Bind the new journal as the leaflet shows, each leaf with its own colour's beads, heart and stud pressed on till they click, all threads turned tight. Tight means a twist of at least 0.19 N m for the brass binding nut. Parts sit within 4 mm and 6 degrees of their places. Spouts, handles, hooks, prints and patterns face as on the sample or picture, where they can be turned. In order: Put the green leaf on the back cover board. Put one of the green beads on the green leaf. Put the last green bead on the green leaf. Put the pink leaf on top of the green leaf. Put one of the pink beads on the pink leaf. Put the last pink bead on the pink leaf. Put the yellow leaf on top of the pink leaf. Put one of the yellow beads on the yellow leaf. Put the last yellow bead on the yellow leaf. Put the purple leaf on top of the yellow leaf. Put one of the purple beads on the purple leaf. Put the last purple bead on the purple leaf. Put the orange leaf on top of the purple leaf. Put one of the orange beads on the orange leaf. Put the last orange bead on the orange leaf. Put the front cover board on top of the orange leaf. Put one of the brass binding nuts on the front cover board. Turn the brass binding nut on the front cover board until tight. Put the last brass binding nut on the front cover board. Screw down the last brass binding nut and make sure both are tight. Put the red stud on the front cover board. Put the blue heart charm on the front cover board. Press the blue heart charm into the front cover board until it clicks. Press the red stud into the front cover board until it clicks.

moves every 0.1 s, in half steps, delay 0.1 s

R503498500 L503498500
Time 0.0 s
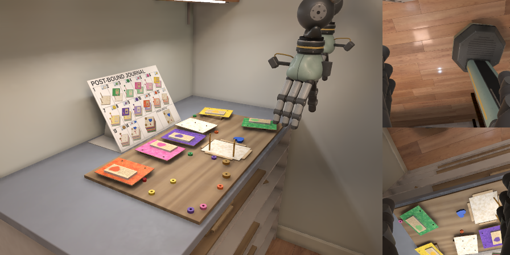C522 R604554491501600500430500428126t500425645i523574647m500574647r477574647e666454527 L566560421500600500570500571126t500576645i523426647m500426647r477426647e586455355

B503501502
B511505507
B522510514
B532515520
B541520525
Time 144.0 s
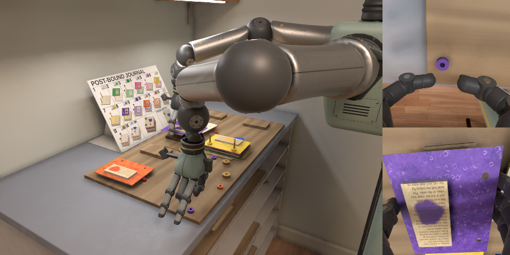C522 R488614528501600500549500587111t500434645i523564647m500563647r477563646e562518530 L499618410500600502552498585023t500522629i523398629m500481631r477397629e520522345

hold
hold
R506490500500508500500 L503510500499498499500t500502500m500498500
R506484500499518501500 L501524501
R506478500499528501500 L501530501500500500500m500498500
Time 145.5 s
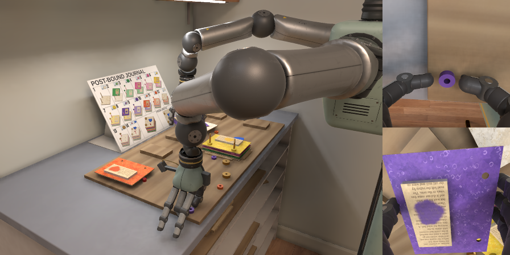C522 R496604526500600500596500528111t500434645i523564647m500563647r477563646e567511541 L498626411501600501552499586027t500523629i523398629m500478631r477397629e518525347

R524492493500538500500e508488511
R524494493500538500500e508492511
R525494492500538500500e510498516
R528496492500538500500e510498516
R528496492500538500500e510488510
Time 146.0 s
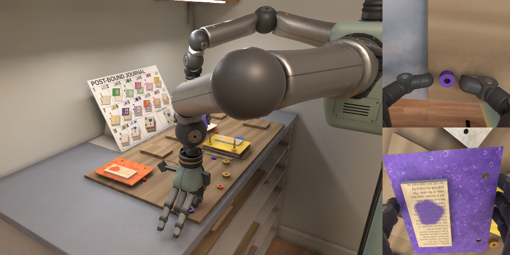C522 R502602524500600501600501492111t500434645i523564647m500563647r477563646e570508546 L498626411501600501552499586027t500523629i523398629m500478631r477397629e518524347

R528496492500538500500i500499500r500496501e510490510
R531496489500538500500e510494513
R531498492500538500500e510492513
R530498490500538500500e510490510
R530498490500538500500
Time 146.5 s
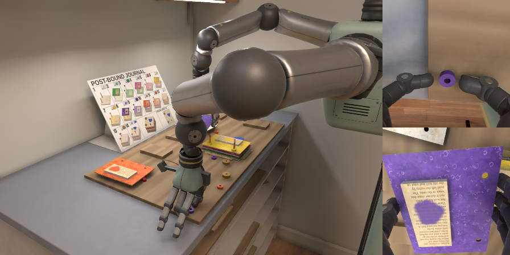C522 R510602521500600501590501457111t500434645i523564647m500563647r477563647e574505550 L498626411501600501552499586027t500523629i523398629m500478631r477397629e518524347

R530498490500538500500
R533498490500538500500e508492509
R533498490500538500500e510486507
R531496492500538500500e508496509
R530498490499538499500e508502511
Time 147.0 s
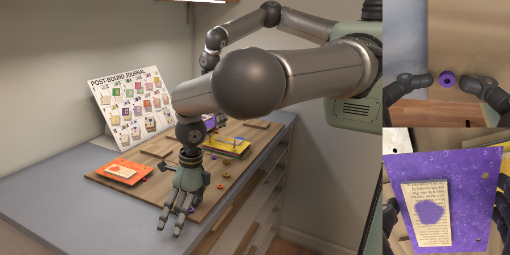C522 R517602519500600502572501430111t500434645i523564647m500563647r477563647e577504554 L498626411501600501552499586027t500523629i523398629m500478631r477397629e518525347

R530498490499538499500e507490504
R530498490500538500500e507488504
R531498489500538500500
R531498492500536500500
R531498492500538500500
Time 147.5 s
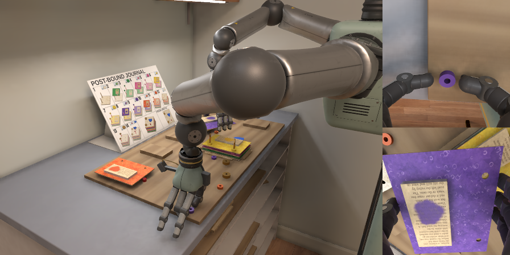C522 R525602516501600501539501408111t500434645i523564647m500563647r477563647e580503557 L498626411501600501552499586027t500523629i523398629m500478631r477397629e518524347

R530498490500538500500e507494504
R530498490500538500500e507482499
R530496490500538500500e507492504
R533498490500538500500e507502510
R531498492500538500500
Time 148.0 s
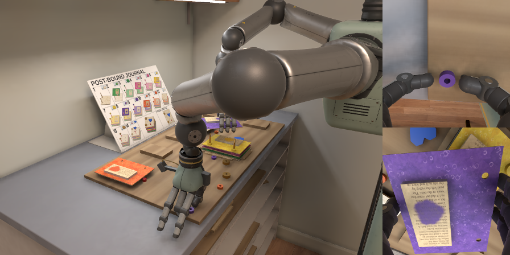C522 R533601513501600501504501400111t500434645i523564647m500563647r477563647e582501559 L498626411501600501552499586027t500523629i523398629m500478631r477397629e518524347

R530498490500538500500
R530498490499538499500e507496504
R530498490499538499500e507484499
R530498490500538500500e506488500
R530498490500536500500
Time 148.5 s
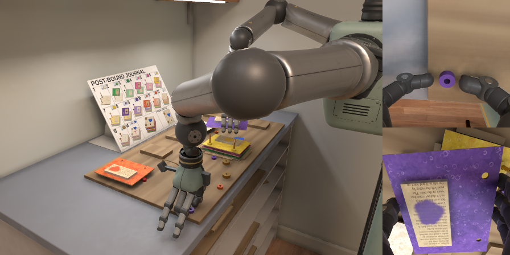C522 R539601511502600500471501404111t500434645i523564647m500563647r477563647e584499561 L498626411501600501552499586027t500523629i523398629m500478631r477397629e518524347

R528498492500534500500
R523498494500528500500
R517498497500518500500
R510498499500508500500
hold
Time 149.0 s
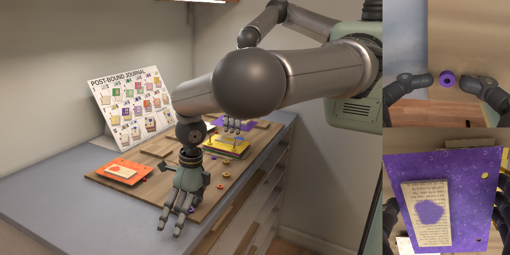C522 R545601509502600500449501414111t500434645i523564647m500563647r477563647e586501563 L498626411501600501552499586027t500523629i523398629m500478631r477397629e518524347

hold
L503498500
hold
R503500500
R500500500
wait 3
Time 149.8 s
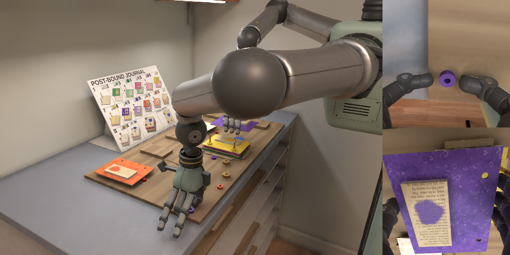C522 R545601509503600500449502414111t500434645i523564647m500563647r477563647e585501562 L498626411501600501552499586027t500523629i523398629m500478631r477397629e518524347

R489502486
R475508472499502501500
R472510469500502503500
R476508476500500503500
R486506486
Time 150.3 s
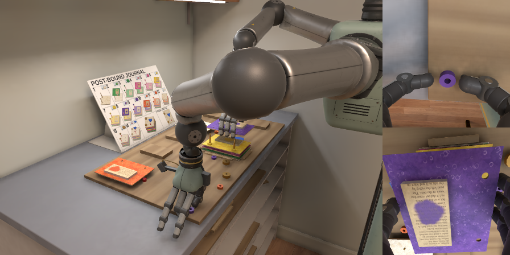C522 R539603503502600500448501415111t500434645i523564647m500563647r477563647e580503557 L498626410501600501552499586027t500523629i523398629m500478631r477397629e518524347

R494506491
R499508496
R500510497
R501510499
R503512500
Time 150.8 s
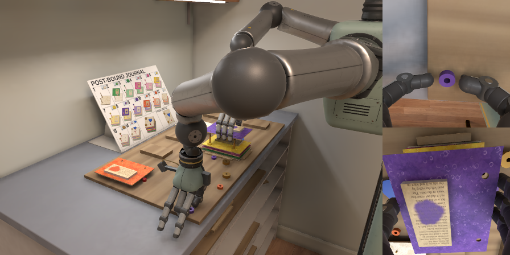C522 R537606501501600500448501414111t500434645i523564647m500563647r477563647e578505556 L498626411501600501552499586027t500523629i523398629m500478631r477397629e518524347

R503512500
R504510501
R504506501
hold
hold
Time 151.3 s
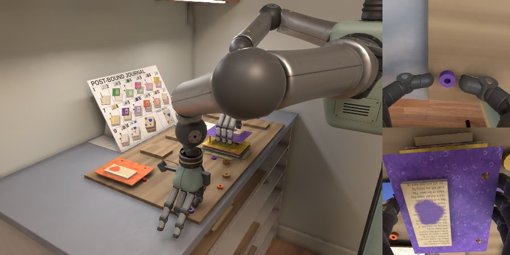C522 R537609502501600500448501414111t500434645i523564647m500563647r477563647e577506556 L498626411501600501552499586027t500523629i523398629m500478631r477397629e518524347

hold
R501512501
R501524501e493512496
R503528500e492514494
R503524500e493514496
R503518500
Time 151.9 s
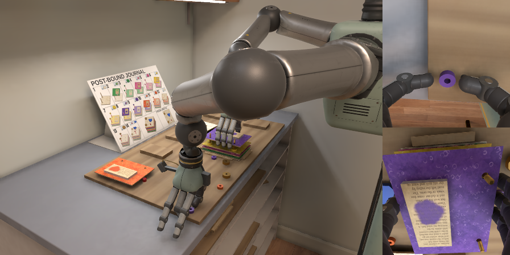C522 R537614501501600500448501414111t500434645i523564647m500563647r477563647e576509555 L498626411501600501552499586027t500523629i523398629m500478631r477397629e518525347

R503512500
R503506500
hold
hold
Rt500503501m500497501r500498501 L503502500t500497500m500502500
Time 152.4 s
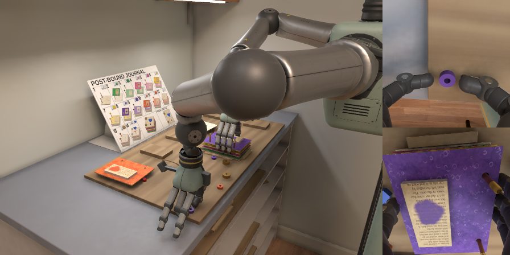C522 R537616501501600500448500414111t500434645i523564647m500563647r477563647e575510555 L498626411501600501552499586027t500523629i523398629m500478631r477397629e518525347

Rt500501500i500499500m500499500r500499500 L503504500500502500500t500494500m500505500
R503498503500502500500t500499500i500501500m500501500r500501500 L503502500
R503496503 L503502500m500505500
R503488500t500499500i500502500m500501500r500501500 Lm500505500
R503474500t500499500m500501500r500501500 Lt500498501
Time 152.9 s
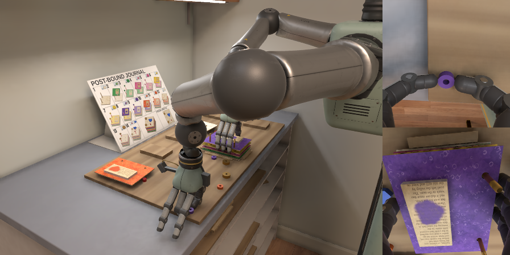C522 R537615502501600500448501415114t500433645i523565647m500564646r477564647e576510555 L498627411501600501552499585016t500518628i523398629m500484630r477397629e518525347

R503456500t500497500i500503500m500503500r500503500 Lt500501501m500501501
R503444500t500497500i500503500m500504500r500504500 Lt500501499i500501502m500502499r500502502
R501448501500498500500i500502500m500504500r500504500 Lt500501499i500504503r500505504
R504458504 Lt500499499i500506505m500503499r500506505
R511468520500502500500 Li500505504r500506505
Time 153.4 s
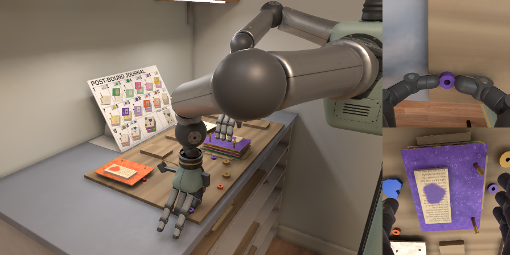C522 R538602502501600500448500414122t500429645i523568647m500569646r477569646e579503556 L498627410501600501552499585015t500518628i523405635m500486629r477402633e518525347

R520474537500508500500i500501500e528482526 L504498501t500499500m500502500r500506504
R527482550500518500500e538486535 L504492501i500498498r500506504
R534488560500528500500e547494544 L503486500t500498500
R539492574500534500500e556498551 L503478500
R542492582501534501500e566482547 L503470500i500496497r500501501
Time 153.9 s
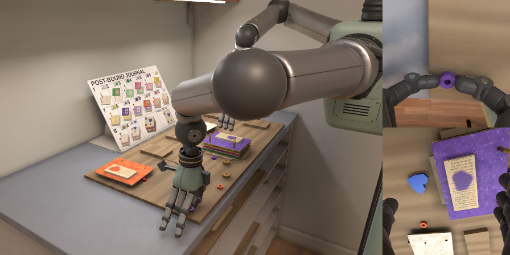C522 R545598519501600500430500428123t500429645i523570647m500570646r477569646e591500567 L498624411501600501552499585014t500518628i523408638m500486630r477408637e518524346

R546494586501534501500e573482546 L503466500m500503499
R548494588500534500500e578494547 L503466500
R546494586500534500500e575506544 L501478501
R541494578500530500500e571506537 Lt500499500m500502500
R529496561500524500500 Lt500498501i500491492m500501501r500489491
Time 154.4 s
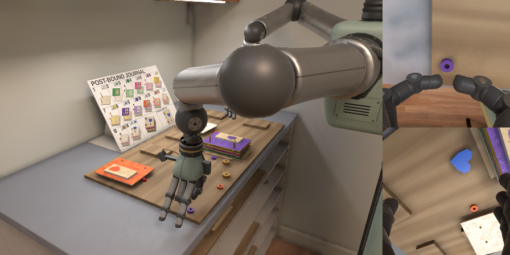C522 R556597541500600499412500453123t500429645i523570647m500569646r477569646e612498580 L498619411501600501552499585010t500516628i523406636m500489629r477409638e520523345

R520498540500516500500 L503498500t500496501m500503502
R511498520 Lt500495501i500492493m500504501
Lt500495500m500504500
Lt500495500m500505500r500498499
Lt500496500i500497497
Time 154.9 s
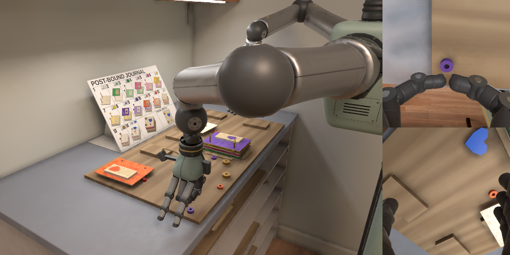C522 R558597545500600499410500457123t500429645i523570647m500569646r477569646e617499582 L499618411501600501552499585000t500510629i523400631m500494631r477397629e520523345

Lt500496500
Lt500502500i500496497m500495500
Lt500506499m500492499
Lt500510500i500497497m500489499
Lt500512501i500499499m500488500
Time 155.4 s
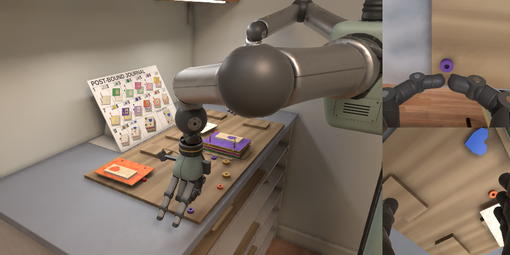C522 R558597545500600499410500457123t500429645i523570647m500569646r477569646e617499582 L499618411501600501552499585008t500514629i523397629m500488630r477397629e520523345

L503498500500498500500t500510501m500490500
L503500500500490500500m500494500
L503500500500482500500t500503499
L503502500500472500500
L503504500500466500500
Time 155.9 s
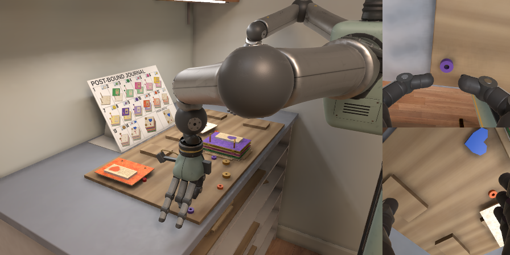C522 R558597545500600499410500457123t500429645i523570647m500569646r477569646e617499582 L499619411501600501541499591027t500523629i523397629m500478630r477397629e520523345

L501504499499464501500t500501500
L501502499500464503500
L501502501501464501500
L503506500500468500500
L503516500500478500500
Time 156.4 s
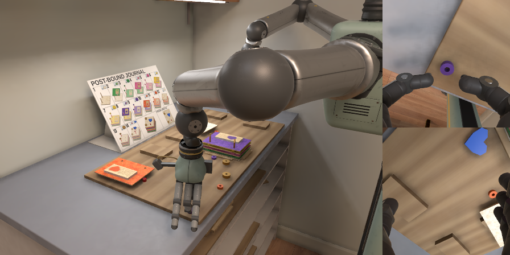C522 R558597545500600499410500457123t500429645i523570647m500569646r477569646e616499582 L498621410500600501508499600028t500523629i523397629m500478631r477397629e519524345

L503524500500486500500
L503524500
L503520500
L501510499
hold
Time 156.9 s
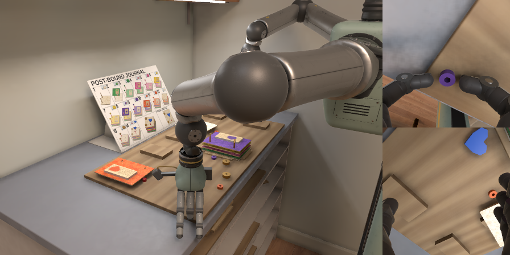C522 R557597545500600499410500457123t500429645i523570647m500569646r477569646e617499582 L498626410501600501502499600028t500523629i523397629m500478631r477397629e518526346

L503498500
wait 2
Rt500499500i500507498m500501500r500507498
Rt500497500i500517493m500502500r500515494
Rt500496500i500528486m500504500r500525489
Rt500496500i500521489r500525486
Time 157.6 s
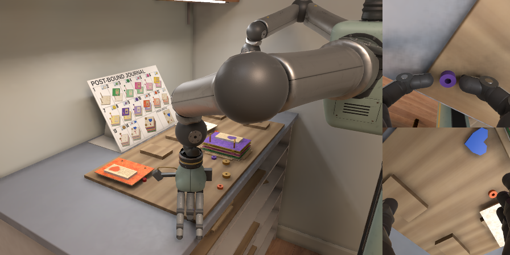C522 R558597545500600499410500457126t500426645i523586641m500572646r477584641e617499582 L498626410501600501502499600028t500523629i523397629m500478631r477397629e518526346

Rt500498500i500513491r500518488
Ri500508493r500507494
hold
Rr500504496
R503498500500502500500t500502500m500497500 L503500500t500497500m500502500
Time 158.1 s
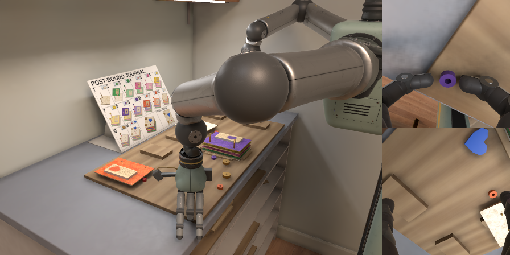C522 R558597545500600499410500457126t500424645i523601630m500574646r477599633e617499582 L498626410501600501502499600028t500523629i523397629m500478631r477397629e518526346

R503498500500510500500t500506500m500493500 L503502500t500495500m500505500
R503500500500518500500t500509500m500491500 L503504500
R503500500500528500500t500510500m500490500 Lt500496500m500505500
R503500500500534500500t500510499m500490500 Lm500504501
R503500500500536500500t500508499m500489500 L503502500m500504501
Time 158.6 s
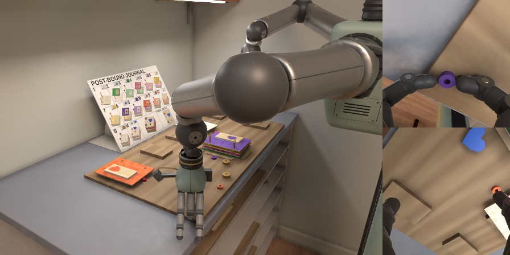C522 R558597545500600499403500476107t500436645i523602629m500561647r477599633e616500582 L499627410500600501502499600017t500519628i523397629m500484630r477397629e518526346

R503498500500536500500t500507499m500489500 Lt500497501m500504501
R503498500500536500500t500506500m500489500 Lt500501500m500501500
R500498500500538500500t500507500m500489498e496500499 Lt500500499i500504503m500502499r500502502
R500500500500538500500t500508500m500488493 Li500506505r500504503
R503498500500536500500t500509500m500488489 Lt500498500i500506505m500503499r500505504
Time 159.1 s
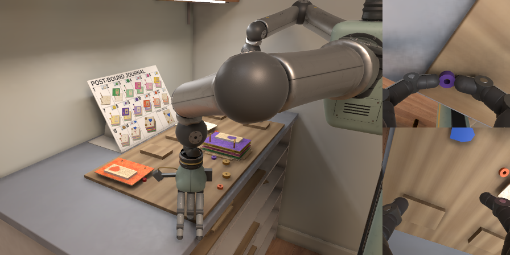C522 R557597545500600499401500511080t500445645i523602629m500543644r477599633e616501583 L499627410500600501502499600015t500518628i523400631m500485630r477399631e518526346

R503498500500534500500t500509500m500489487 L503500500i500506504r500504503
R503500500500532500500t500509497m500490491 L503498500i500506504r500506504
R503500500500524500500t500509494m500490495 L503492500t500499500i500505503r500506504
R503498500500514500500t500509490m500490498 L503484500
R503498500501506501500t500509488m500494499 L503476500
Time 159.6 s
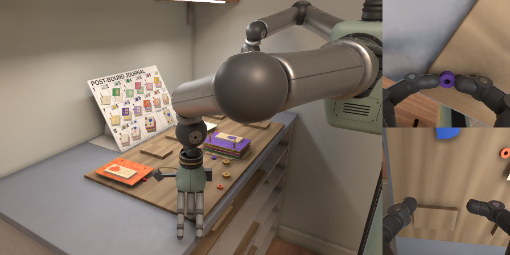C522 R558597545501600499406501535052t500458642i523602629m500528631r477599633e616502583 L499626410501600501502499600015t500518629i523408637m500486630r477407636e519525346

Rt500509489m500496499 L503472500t500498499i500501501r500502502
R503498500500500500500t500509493 L503466500
R503498500t500508497 L503468500
Rt500507499 L503482500
Rt500506500
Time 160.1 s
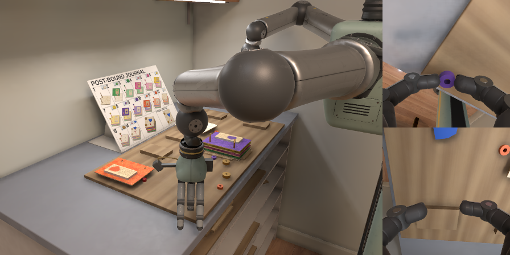C522 R558597545500600500407500536034t500471628i523602629m500522630r477599633e616502583 L499619410500600501502499600014t500518628i523409638m500486630r477409638e520524344

Rt500505500i500499502m500497499r500503497 L500498500
Rt500499500i500501500m500500501r500504496
Rt500501500m500500501r500504496
Rr500502498
L507494518e486488517
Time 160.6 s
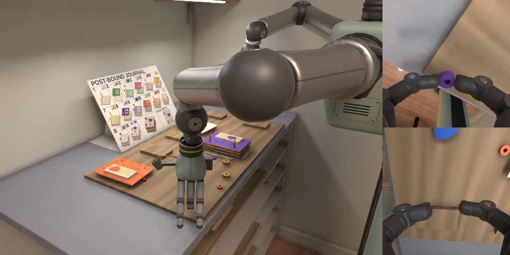C522 R558597545500600500407501536029t500475629i523602630m500522631r477598633e616502583 L499619410501600501502499600014t500518628i523409638m500486630r477409638e520524344

Re497494497 L511490542e472478537
Rr500502498 L517486568e455472562
L522484591e445468586
Rr500503497 L525482605e445466597
Rr500504496 L527480606
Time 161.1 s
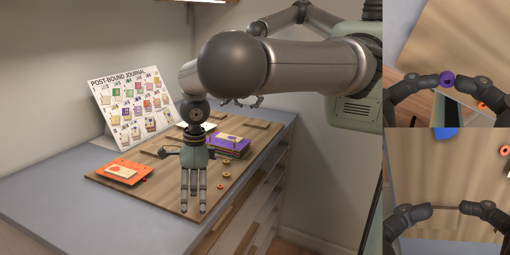C522 R558597545501600500407501536028t500476629i523601630m500522631r477595636e616502583 L502615430501600501502499600014t500518628i523409638m500486630r477409638e508517362

Rr500505496 L527478606501500501500
L528480605
L527480606
Rr500504496 L525480605e483480610
Rr500504497 L525480608e491480613
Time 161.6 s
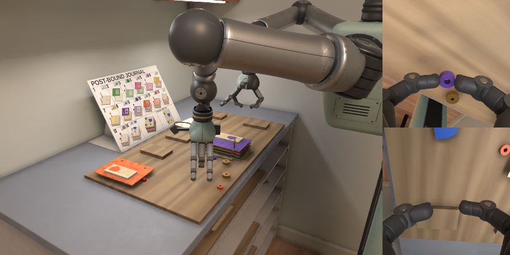C522 R558597545500600500407500536028t500476629i523601630m500522631r477599632e616501583 L508610456500600501502499600014t500518628i523409638m500486630r477409638e499511392

L525480605e500486610
L527480606e510474609
L525480605e519468610
L524480600e522480599
L522482596e525494593
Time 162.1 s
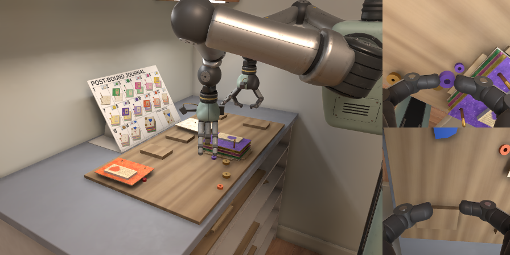C522 R558597545500600500407500536028t500476629i523601630m500522631r477602629e616501583 L514605486500600500502500600014t500518628i523409638m500486630r477409638e502504422

L518484578
L514488554
L508494528
hold
hold
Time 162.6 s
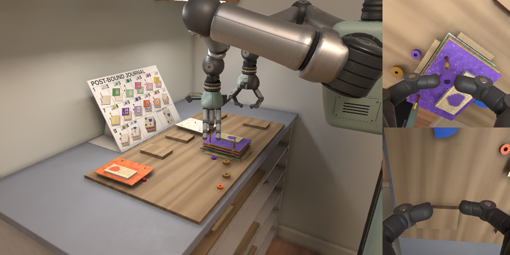C522 R558597546500600500407500536028t500476629i523601630m500522631r477602629e616501583 L517603502500600500502500600014t500518628i523409638m500486630r477409638e506504434

hold
hold
hold
L499500496
hold
hold
